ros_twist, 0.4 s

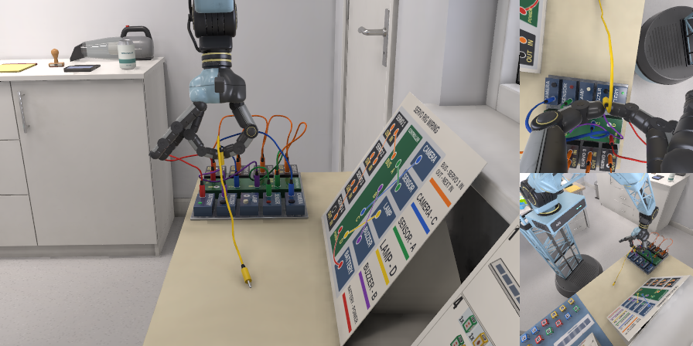R 606 175 124, -7 -25 -97, -96 26 0, 3, tips 0 -15 158, 30 126 155, 0 12 161, -30 120 161. Base. Camera 339 -862 463, 30 89 -33, 95 -33 -2

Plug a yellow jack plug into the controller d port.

twist: {linear: {x: 0.020, y: 0.195, z: -0.043}, angular: {x: -0.03, y: 0.00, z: 0.60}}
gripper: {position: 0.000}
thumb: {thumb_x: 0.000, thumb_y: 0.000, thumb_z: 0.000}
index: {index_x: 0.000, index_y: 0.000, index_z: 0.000}
middle: {middle_x: 0.000, middle_y: 0.000, middle_z: 0.000}
ring: {ring_x: 0.000, ring_y: 0.000, ring_z: 0.000}
cmd_vel: {linear: {x: 0.000, y: 0.000}, angular: {z: 0.000}}
